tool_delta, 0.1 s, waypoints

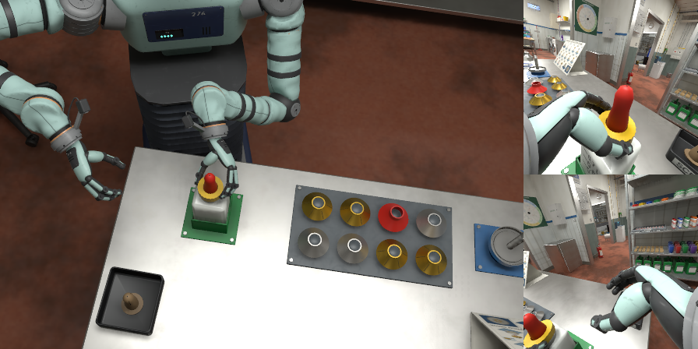R -240 1093 498, 80 60 -4, -5 0 -100, 48, tips 12 9 104, 18 69 105, 3 70 105. L -51 1210 535, -40 58 -71, -87 0 49, 53, tips 14 -6 105, 18 -71 105, 4 -72 105. Camera 2186, 5 90 43, 100 -5 0

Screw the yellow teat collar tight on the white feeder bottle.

R500500501500500500501t500500500i500500500m500500500 L500497500478500515486t501474496i500517498m500510499
